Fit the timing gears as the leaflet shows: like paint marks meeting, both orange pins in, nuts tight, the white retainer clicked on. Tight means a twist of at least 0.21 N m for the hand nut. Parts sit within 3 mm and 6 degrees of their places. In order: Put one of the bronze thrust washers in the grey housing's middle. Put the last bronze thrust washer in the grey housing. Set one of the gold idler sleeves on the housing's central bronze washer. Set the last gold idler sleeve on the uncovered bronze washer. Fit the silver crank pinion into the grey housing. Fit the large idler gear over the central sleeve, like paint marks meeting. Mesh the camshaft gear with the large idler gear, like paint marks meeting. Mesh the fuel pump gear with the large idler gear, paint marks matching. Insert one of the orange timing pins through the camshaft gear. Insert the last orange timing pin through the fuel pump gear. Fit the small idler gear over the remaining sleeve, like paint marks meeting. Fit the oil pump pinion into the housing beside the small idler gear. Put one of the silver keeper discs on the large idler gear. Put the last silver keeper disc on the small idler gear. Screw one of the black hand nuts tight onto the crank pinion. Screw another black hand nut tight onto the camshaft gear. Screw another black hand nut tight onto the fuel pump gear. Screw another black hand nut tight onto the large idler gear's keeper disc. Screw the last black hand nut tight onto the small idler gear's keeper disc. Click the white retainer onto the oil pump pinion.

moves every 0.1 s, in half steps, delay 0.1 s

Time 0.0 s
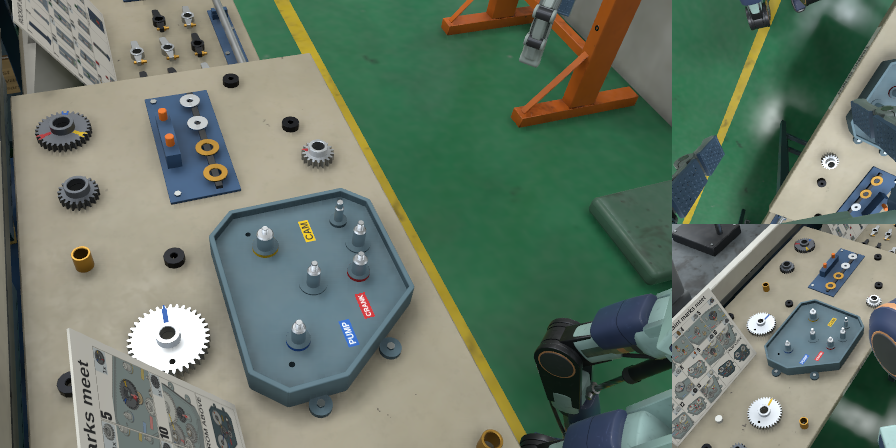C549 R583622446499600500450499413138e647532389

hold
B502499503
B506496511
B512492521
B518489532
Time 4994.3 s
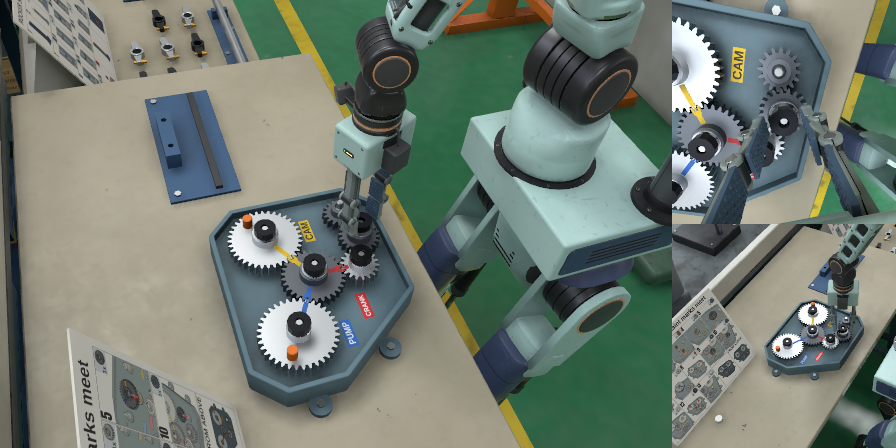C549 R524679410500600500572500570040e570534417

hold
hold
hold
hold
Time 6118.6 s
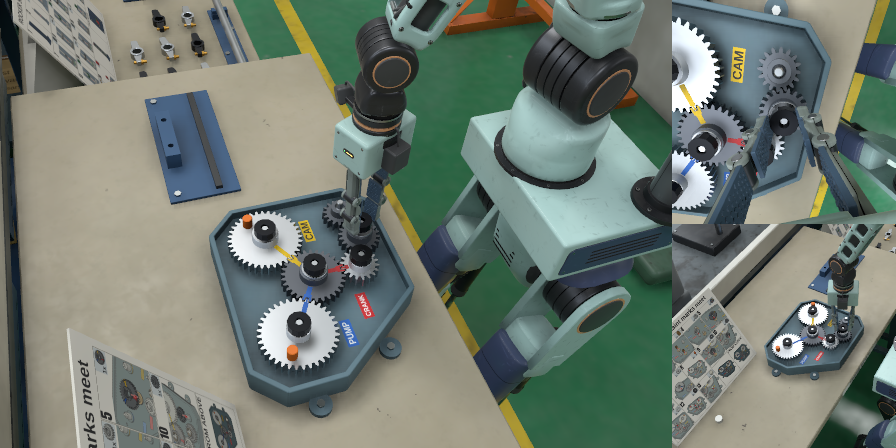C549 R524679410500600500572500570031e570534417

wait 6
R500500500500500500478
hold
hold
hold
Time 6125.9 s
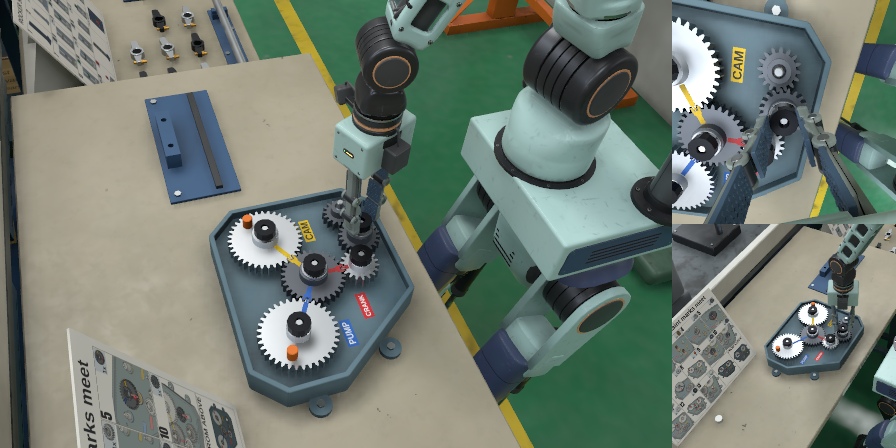C549 R524679410500600500572500570031e570534417

hold
hold
hold
R500500500500500500515
R500500500500500500509
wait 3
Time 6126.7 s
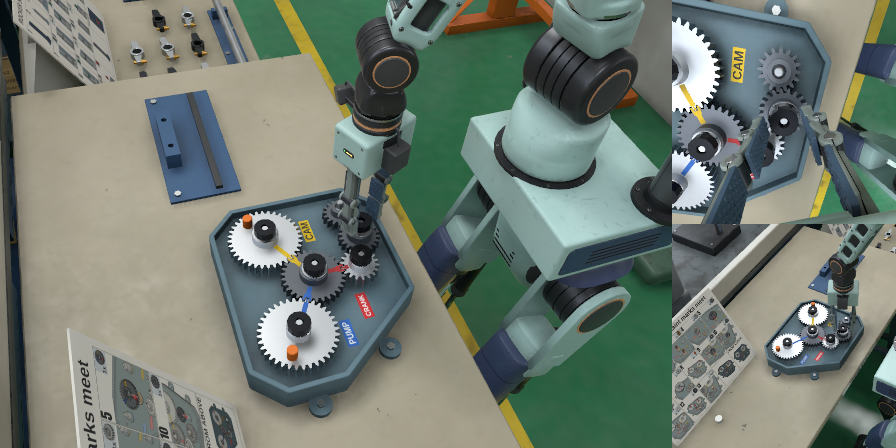C549 R524679410500600500572500570041e570534417

hold
hold
hold
R500500500500500500478
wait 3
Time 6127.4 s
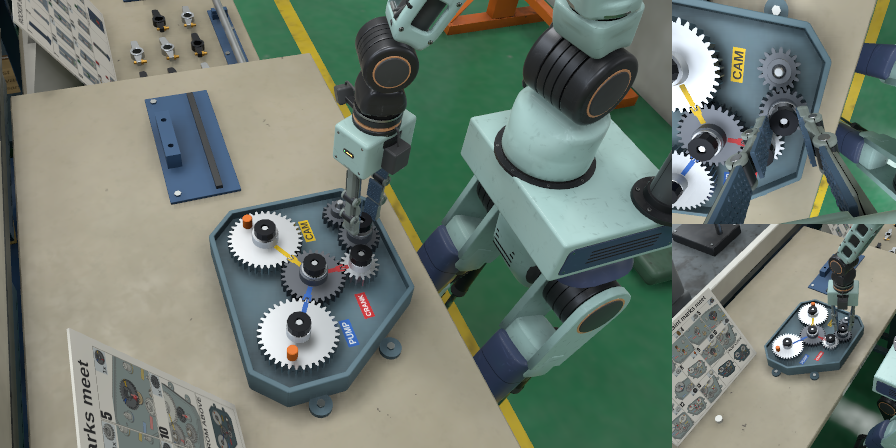C549 R524679410500600500572500570032e570534417

hold
hold
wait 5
R500500500500500500515
R500500500500500500509
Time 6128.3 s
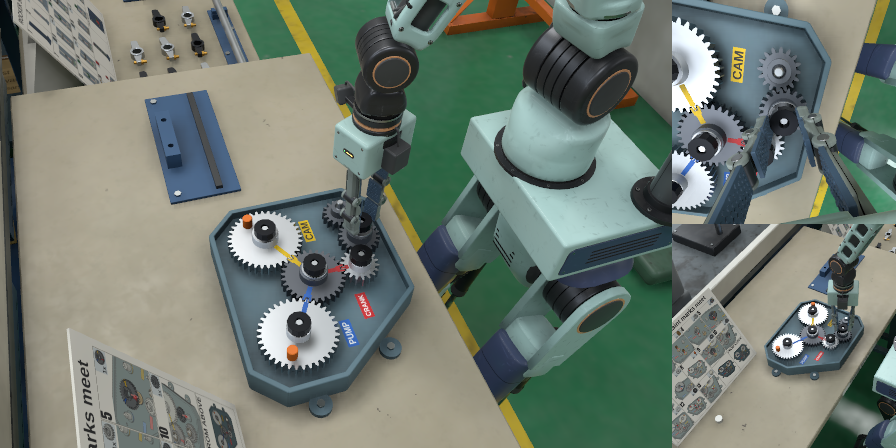C549 R524679410500600500572500570031e570534417

hold
hold
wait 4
R500500500500500500478
hold
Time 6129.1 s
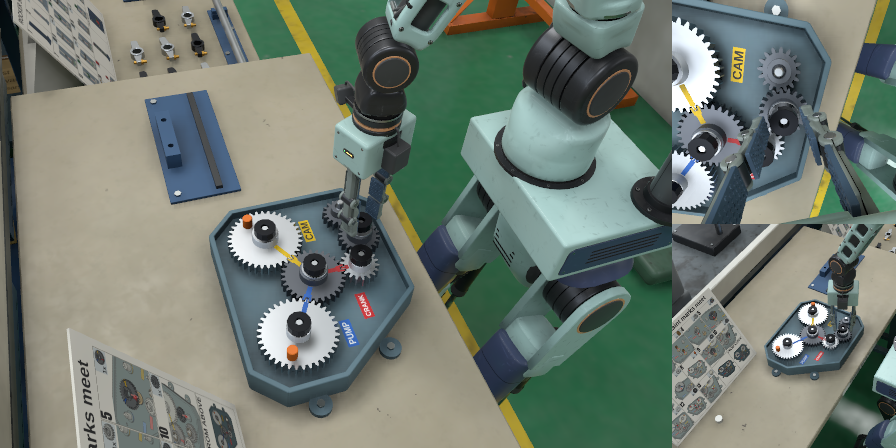C549 R524679410500600500572500570041e570534417

hold
hold
hold
hold
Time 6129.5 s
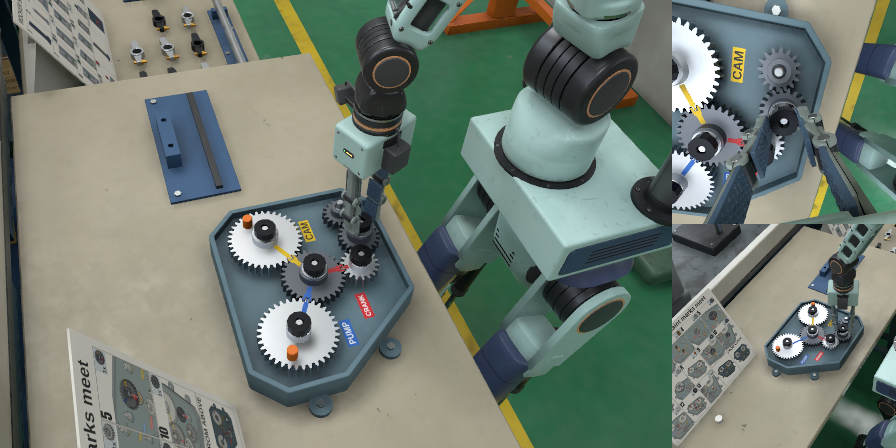C549 R524679410500600500572500570032e570534417

hold
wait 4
R500500500500500500515
R500500500500500500509
hold
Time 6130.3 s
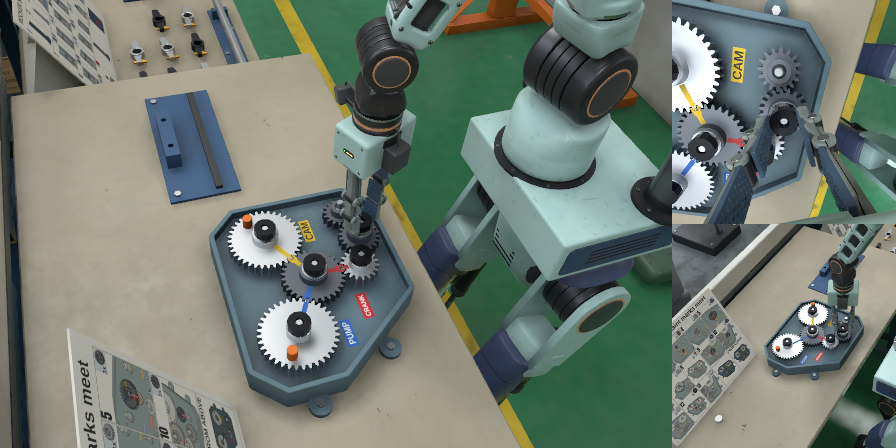C549 R524679410500600500572500570032e570534417

hold
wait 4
R500500500500500500478
hold
hold
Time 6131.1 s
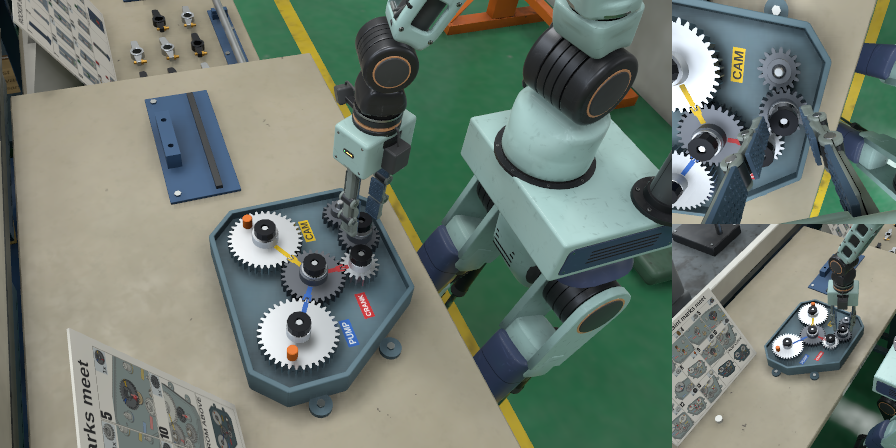C549 R524679410500600500572500570039e570534417

hold
hold
hold
hold
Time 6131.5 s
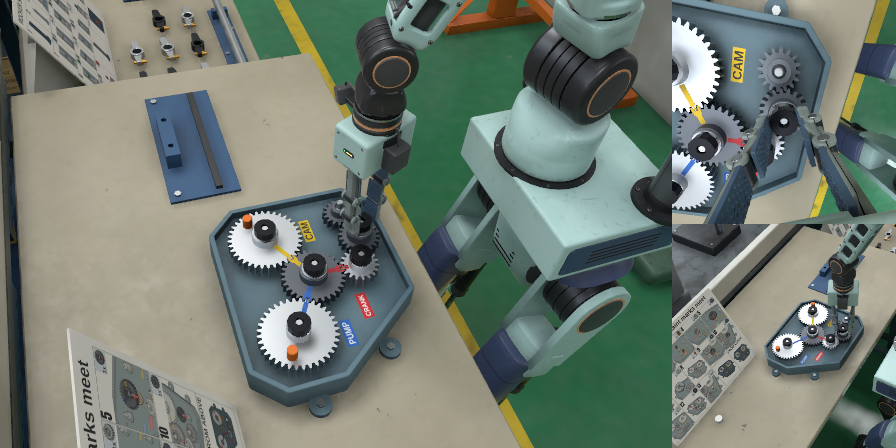C549 R524679410500600500572500570031e570534417

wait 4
R500500500500500500514
R500500500500500500509
hold
hold
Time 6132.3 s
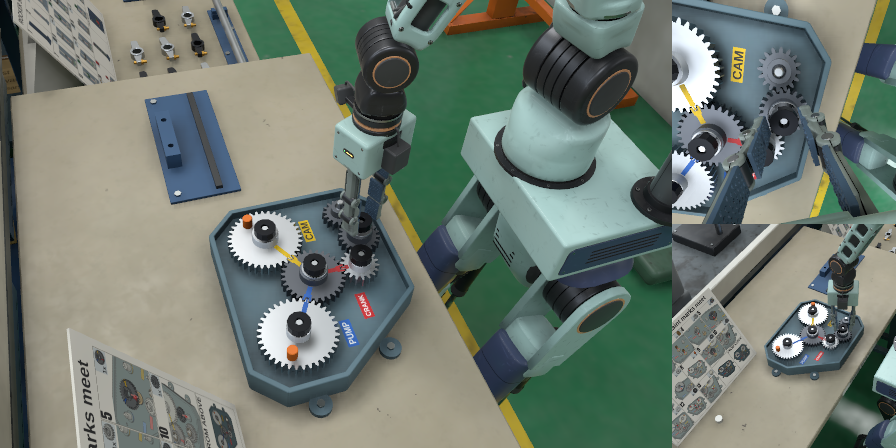C549 R524679410500600500572500570042e570534417

hold
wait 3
R500500500500500500478
hold
hold
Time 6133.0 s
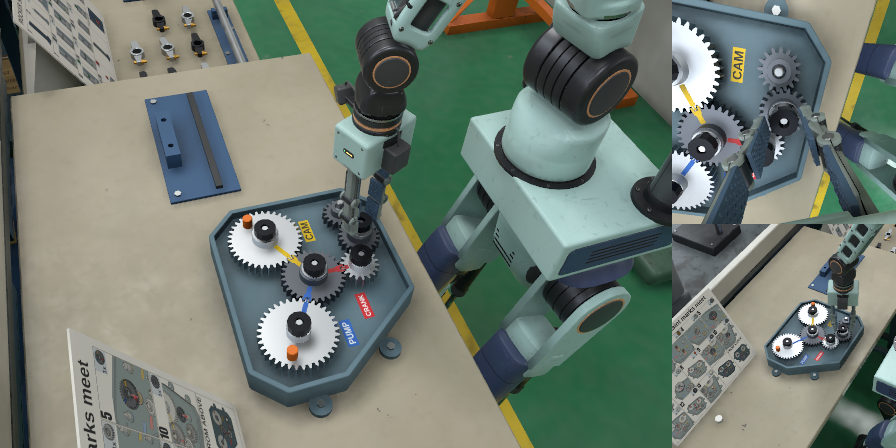C549 R524679410500600500572500570034e570534417

hold
hold
hold
hold
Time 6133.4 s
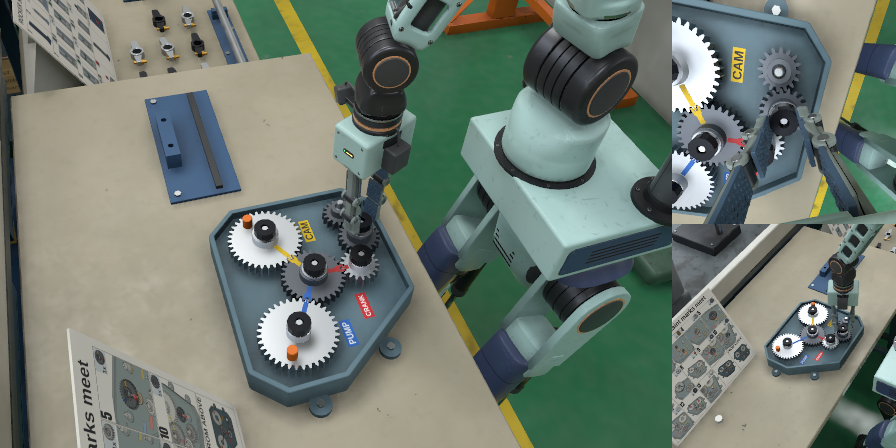C549 R524679410500600500572500570031e570534417

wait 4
R500500500500500500514
R500500500500500500509
hold
hold
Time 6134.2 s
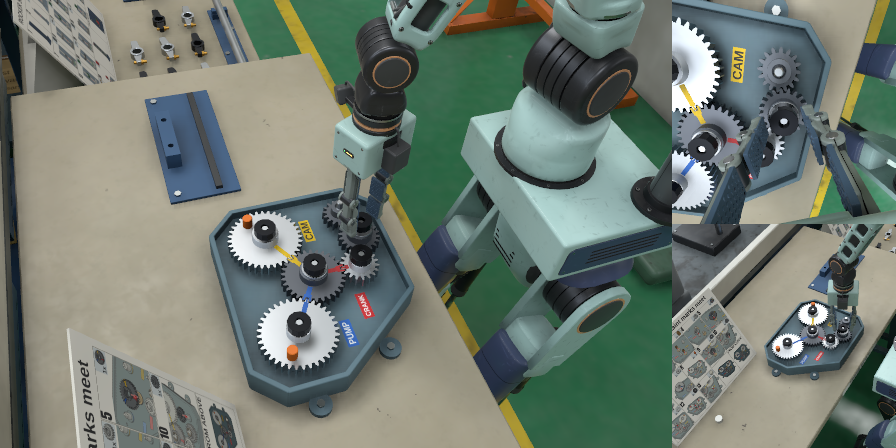C549 R524679410500600500572500570041e570534417

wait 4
R500500500500500500478
hold
hold
hold
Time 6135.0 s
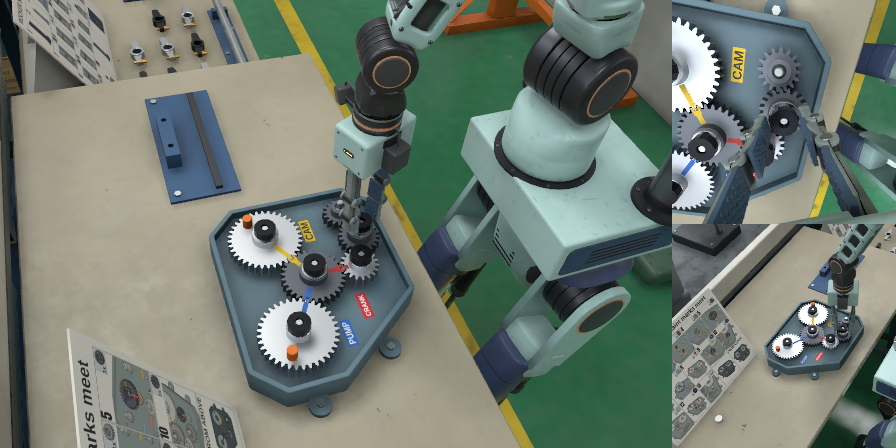C549 R524679410500600500572500570032e570534417

hold
hold
hold
hold
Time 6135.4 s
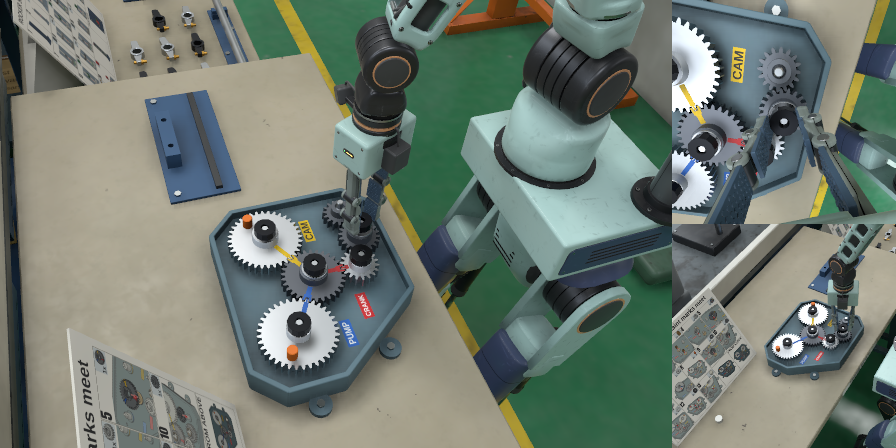C549 R524679410500600500572500570031e570534417

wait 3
R500500500500500500514
R500500500500500500509
hold
hold
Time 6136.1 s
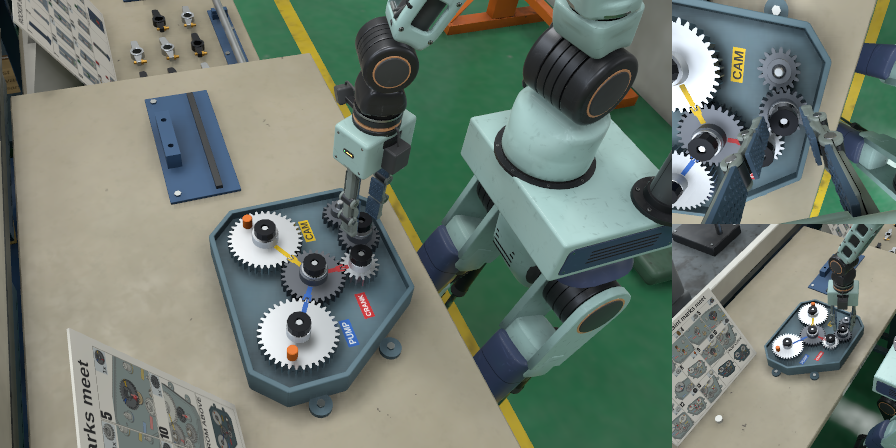C549 R524679410500600500572500570040e570534417

hold
hold
hold
hold
R500500500500500500478
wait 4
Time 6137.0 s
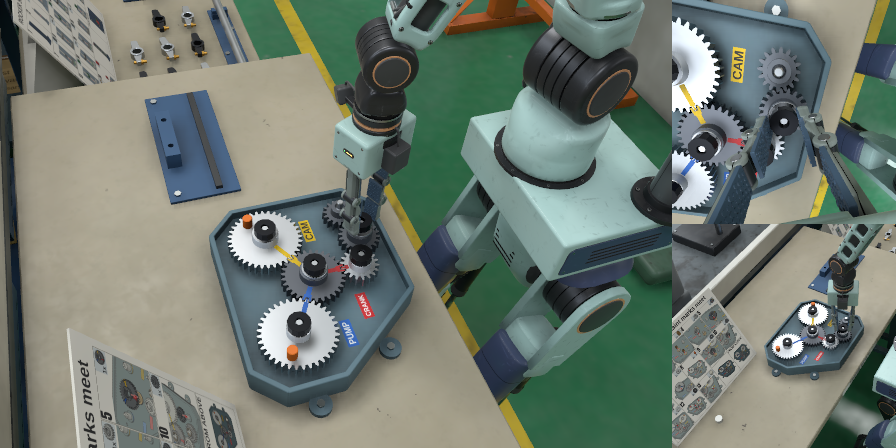C549 R524679410500600500572500570032e570534417

hold
hold
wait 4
R500500500500500500515
R500500500500500500509
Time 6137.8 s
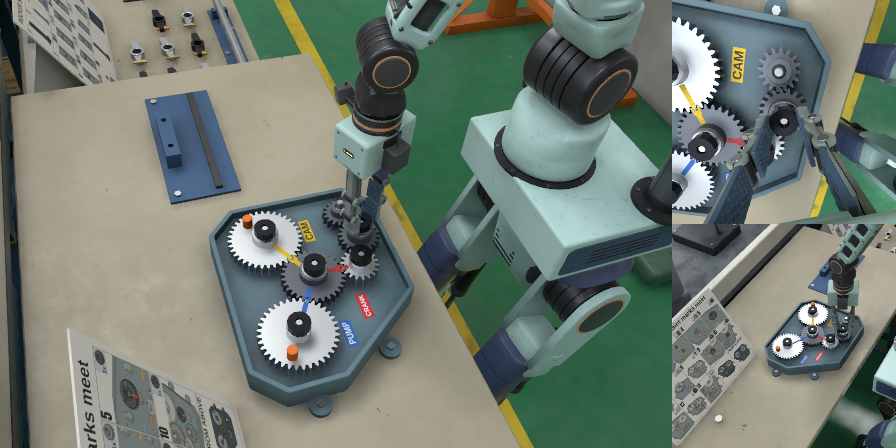C549 R524679410500600500572500570031e570534417

hold
hold
hold
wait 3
R500500500500500500478
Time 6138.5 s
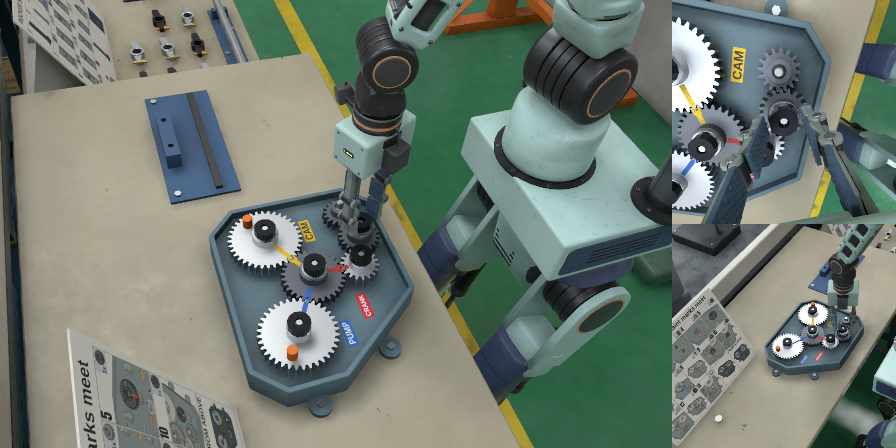C549 R524679410500600500572500570041e570534417

hold
hold
hold
hold
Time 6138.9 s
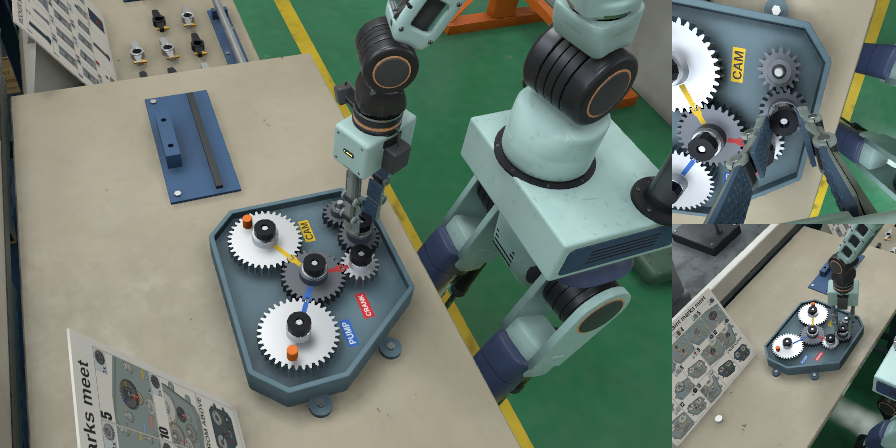C549 R524679410500600500572500570032e570534417

hold
hold
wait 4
R500500500500500500515
R500500500500500500509
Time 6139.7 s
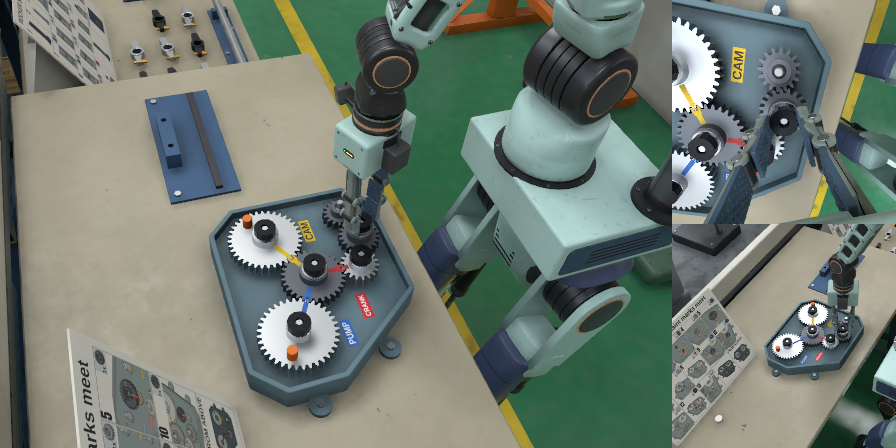C549 R524679410500600500572500570031e570534417

hold
hold
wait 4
R500500500500500500478
hold
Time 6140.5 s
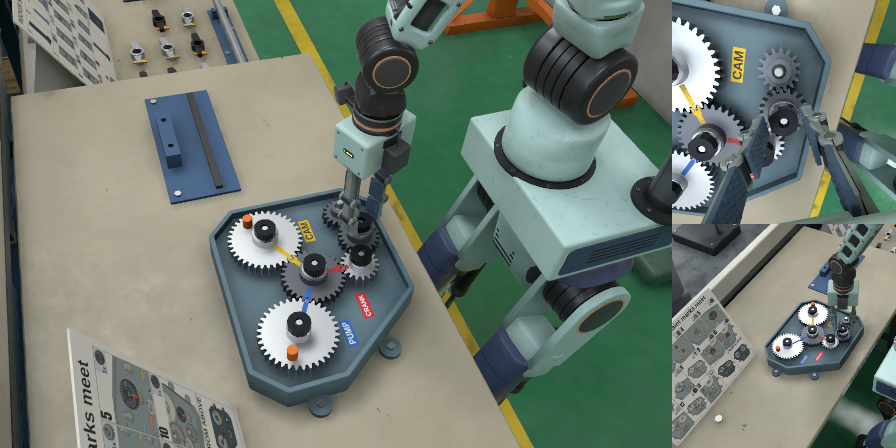C549 R524679410500600500572500570041e570534417

hold
hold
hold
hold
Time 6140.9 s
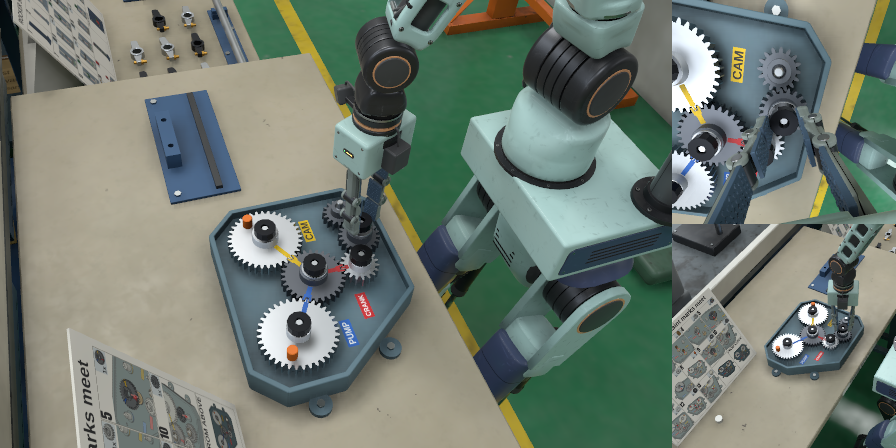C549 R524679410500600500572500570032e570534417

hold
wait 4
R500500500500500500514
R500500500500500500509
hold
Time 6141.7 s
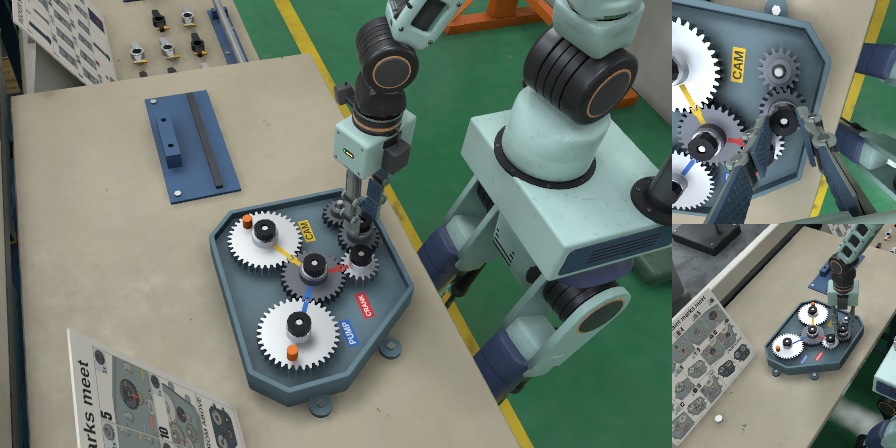C549 R524679410500600500572500570035e570534417

hold
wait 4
R500500500500500500478
hold
hold
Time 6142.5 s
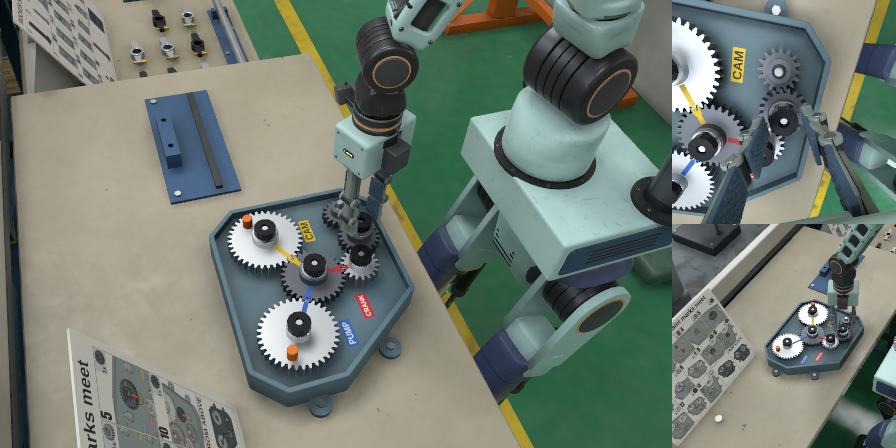C549 R524679410500600500572500570039e570534417

hold
hold
hold
hold
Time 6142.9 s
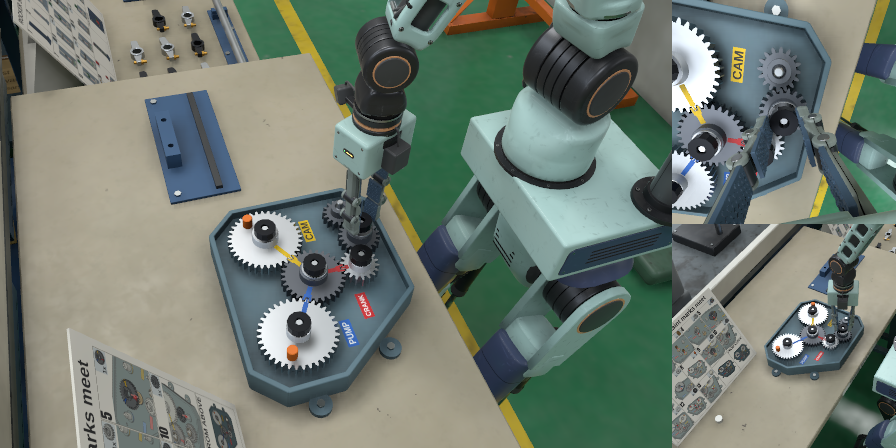C549 R524679410500600500572500570031e570534417

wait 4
R500500500500500500514
R500500500500500500509
hold
hold
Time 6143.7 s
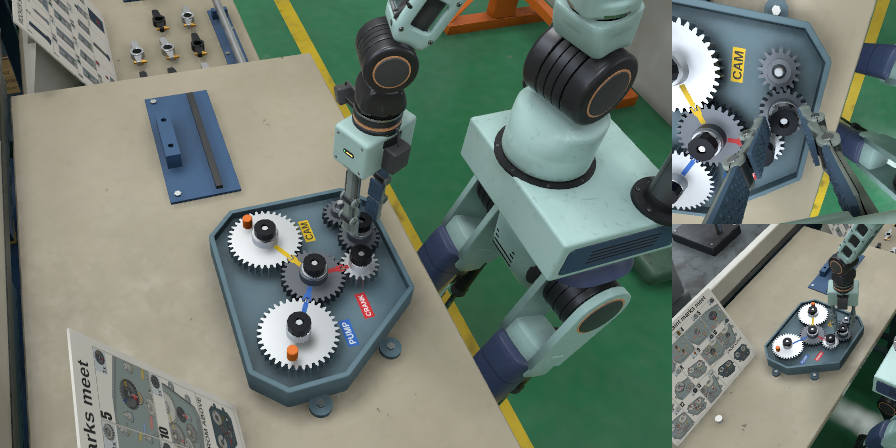C549 R524679410500600500572500570041e570534417

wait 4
R500500500500500500478
hold
hold
hold
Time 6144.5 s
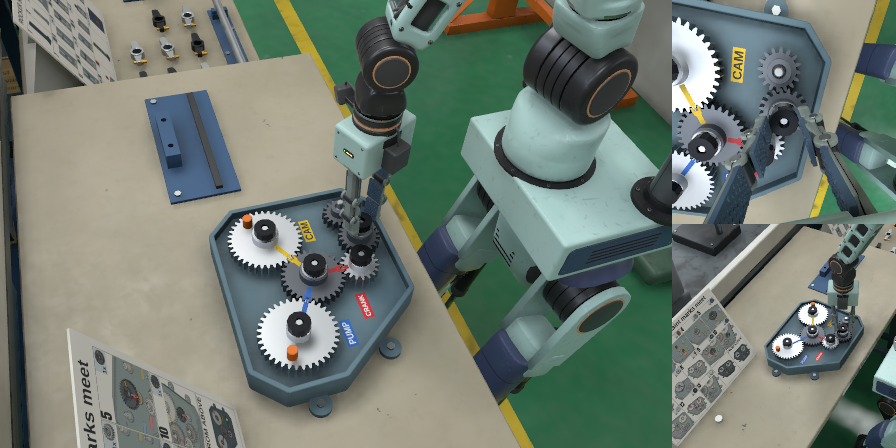C549 R524679410500600500572500570032e570534417

hold
hold
hold
hold
R500500500500500500515
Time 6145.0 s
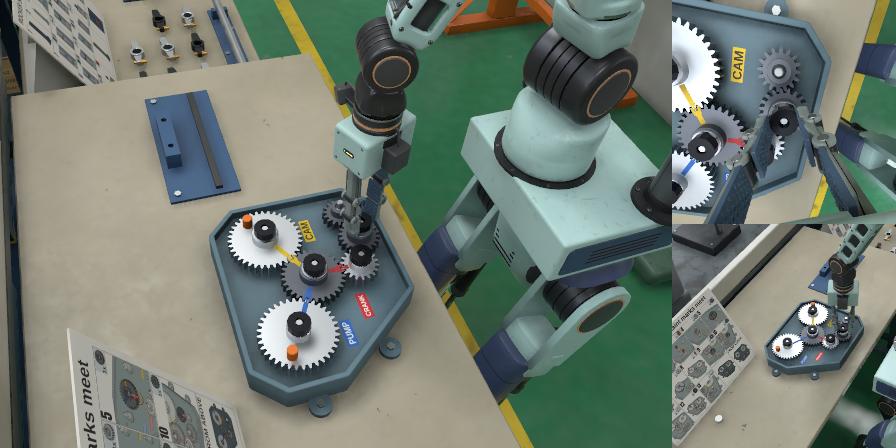C549 R524679410500600500572500570031e570534417

R500500500500500500509
hold
hold
R500500500500478500500
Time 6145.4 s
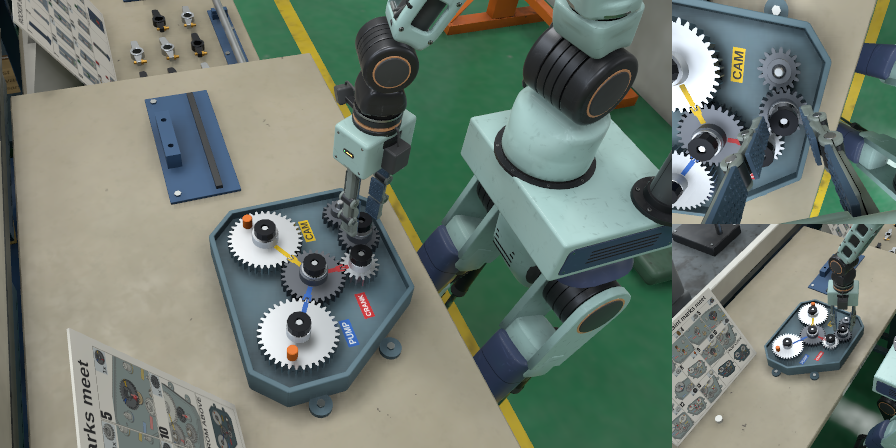C549 R524679410500600500572500570040e570534417

R499500498500436500500
R500500500500430500500
R500500500500462500500
hold
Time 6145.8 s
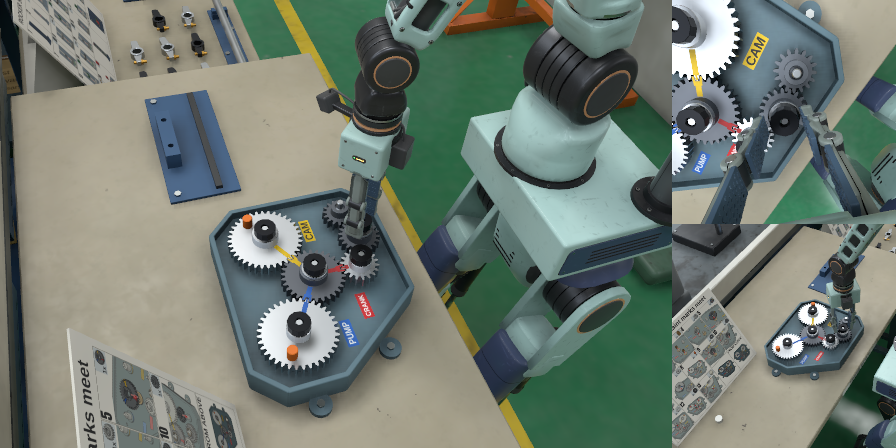C549 R524679410499600500541500591040e570534417

hold
R500500500500500500478
hold
hold
hold
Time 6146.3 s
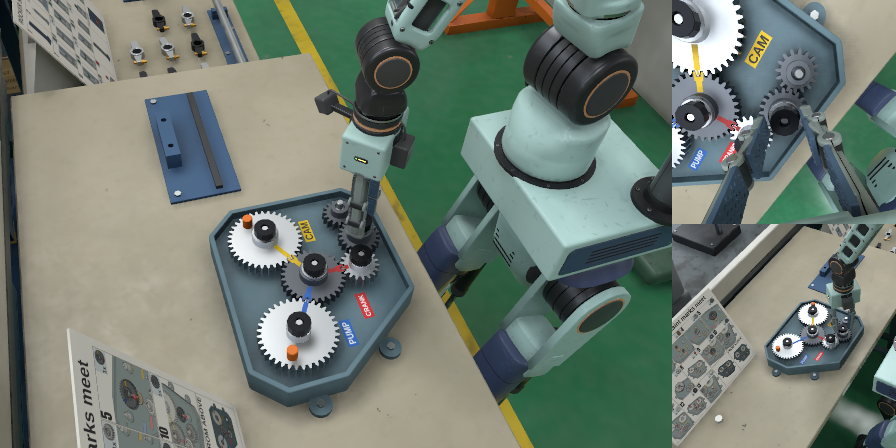C549 R524679410499600500539500592035e570534418

hold
hold
hold
hold
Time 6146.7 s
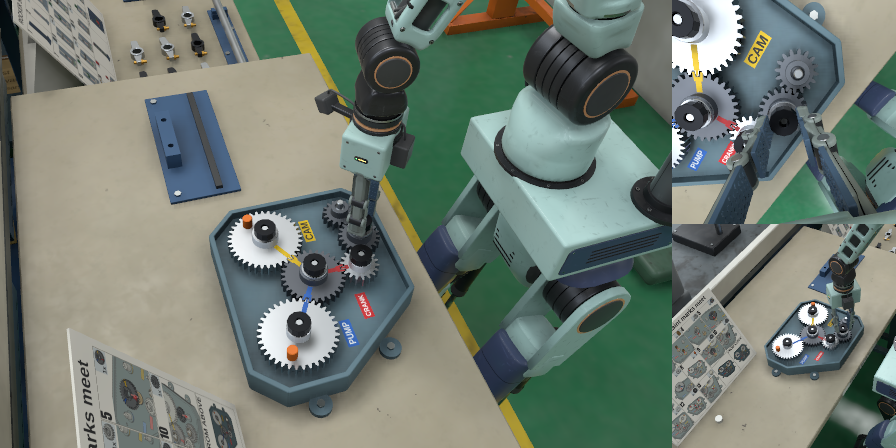C549 R524679410499600500539500592031e570534418

R499500498498544501500
R499500498498590501500
R499500498500604500500
R500500500498604501500
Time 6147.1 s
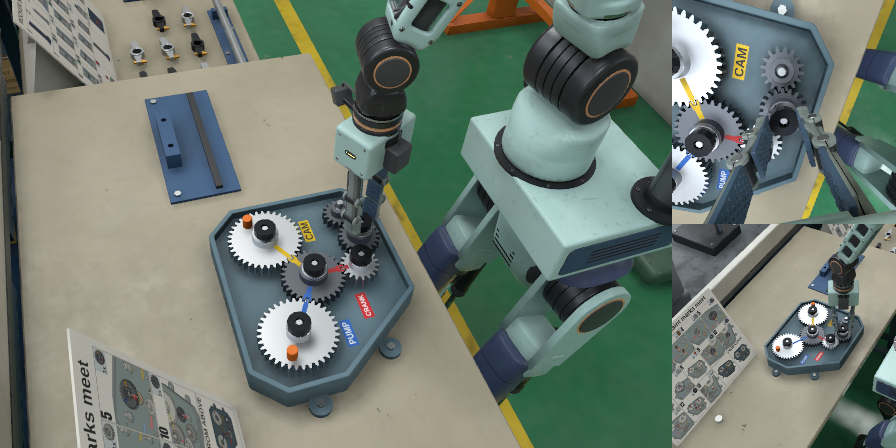C549 R524679410500600500574500567031e570534417

R500500500498604501500
R500500500500606500500
R500500500501606502500
R500500500501604502500e504500485
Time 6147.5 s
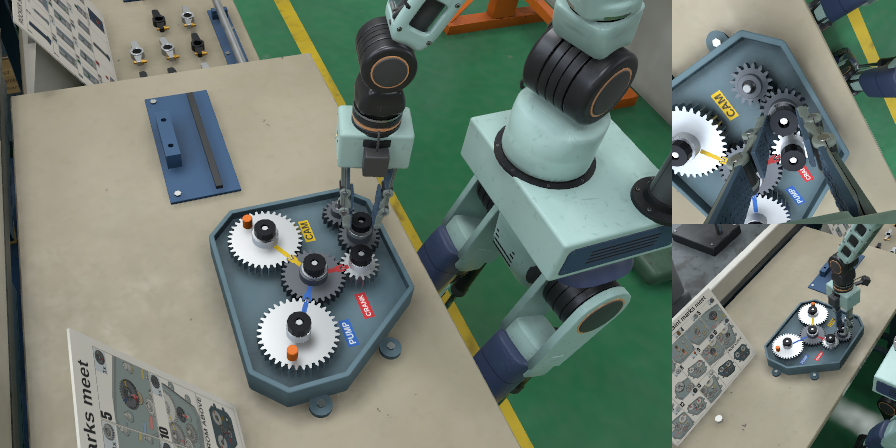C549 R524679410500600500600500494031e570535415

R500500500498606501500
R500500500500606503500
R500500500501604502500
R500500500501604502500
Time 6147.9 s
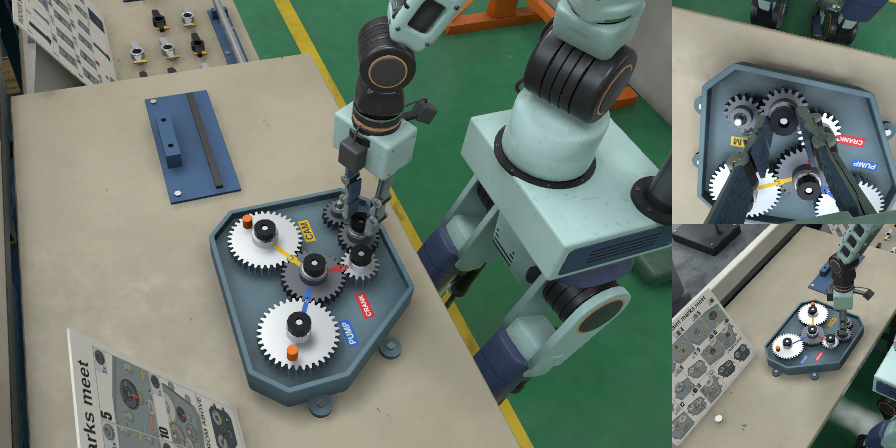C549 R524679410500600500565500424031e570535413

R500500500501606502500
R500500500501606502500e506504478
R500500500501606502500
R500500500501604502500
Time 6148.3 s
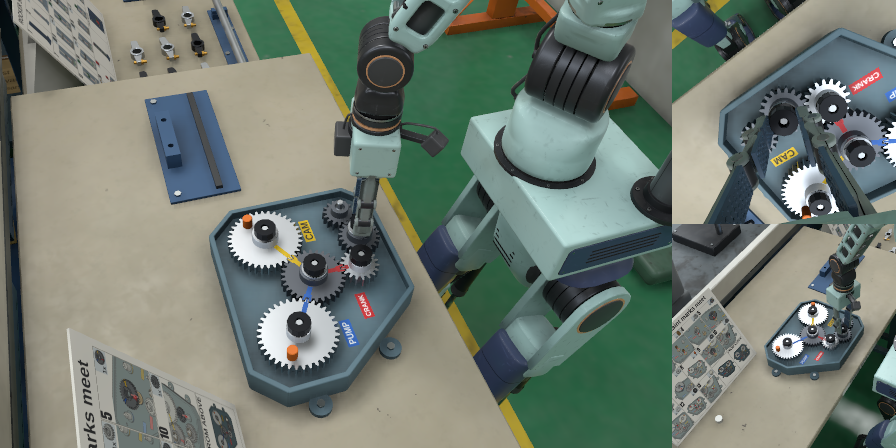C549 R524679410500600500491500400031e571535410

R500500500500604500500
R500500500500604500500
R500500500501606502500
R500500500501606502500e509510461
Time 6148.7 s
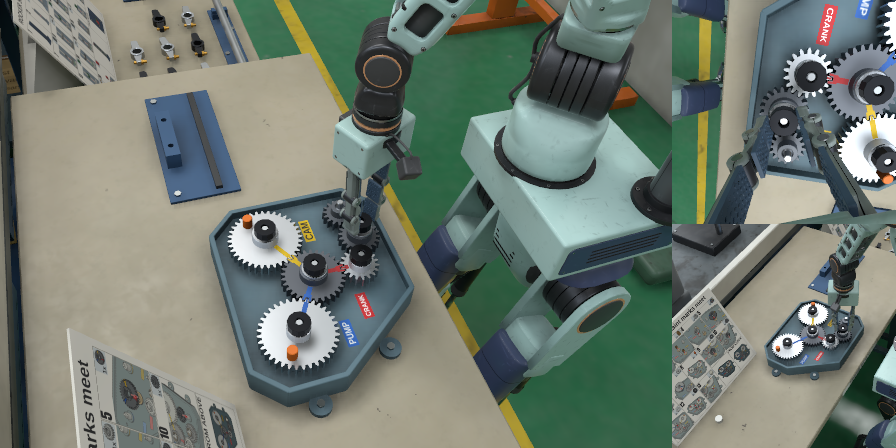C549 R524679410500600500423500437031e572536405

R500500500500606500500
R500500500501604502500
R500500500501606502500
R498500501501606502500
